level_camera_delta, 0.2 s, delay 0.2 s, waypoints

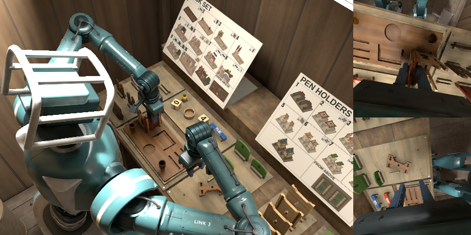R 57 1032 559, 0 100 0, -78 0 -63, 36. L -102 1105 827, 0 100 -1, -58 0 81, 24. Base. Camera 1191, 0 80 60, 100 1 0

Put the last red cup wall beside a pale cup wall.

R500499501500501500500 L500485500501500500500 B499500500
